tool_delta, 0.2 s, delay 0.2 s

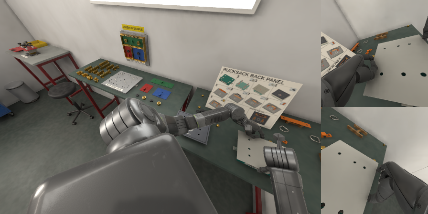R 501 565 91, 6 99 10, 87 -1 -50, 50, tips 11 3 124, 14 94 126, 7 44 73, -10 40 65, -21 39 58. L 508 582 282, 18 94 -27, -98 19 0, 0, tips 33 -78 94, 29 -110 121, 5 -40 64, -10 -37 59, -22 -38 54. Base. Head 67 48. Camera 1473, 0 74 67, 100 0 0

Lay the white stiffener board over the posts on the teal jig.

R497495501500500500499t504500500i501500500m500500500r500500500l500500500 L504506502499501502500t500499500i503503501r500500500l500500500 B500500500
